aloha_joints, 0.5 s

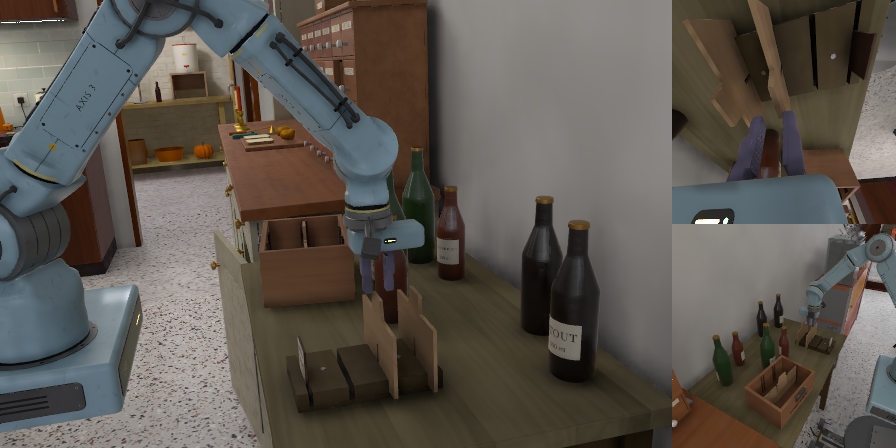R joints 27 37 22 105 -33 48 -96, 552 -103 145, 0 0 -100, -100 1 0, 21. Torso joints 504. Base. Camera 347 -888 467, 19 94 -27, 98 -21 -6
[0.479, 0.652, 0.383, 1.835, -0.568, 0.837, -1.684, 0.29, 0.504, 0.000, 0.000, 0.000]

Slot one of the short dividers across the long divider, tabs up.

[0.463, 0.697, 0.363, 1.846, -0.576, 0.773, -1.643, 0.29, 0.504, 0.000, 0.000, 0.000]
